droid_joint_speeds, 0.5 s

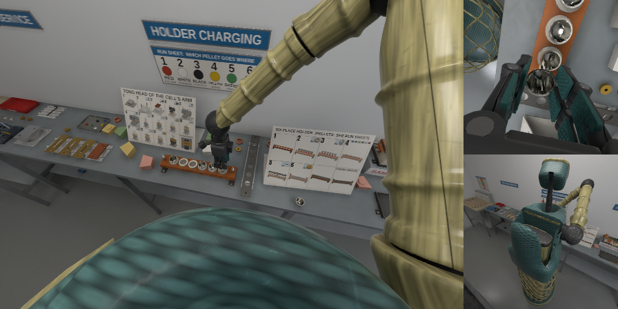R joints 123 -5 46 115 -67 -39 4, 520 155 1001, -1 -2 -100, 100 2 -1, 34. Torso joints 797. Base. Camera 121 17 1636, 57 14 -81, 23 -97 0

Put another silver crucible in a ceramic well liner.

[-0.14, -0.29, 0.18, -0.43, 0.18, -0.19, -0.05, 0.74, -0.001, 0.000, 0.000, 0.000]
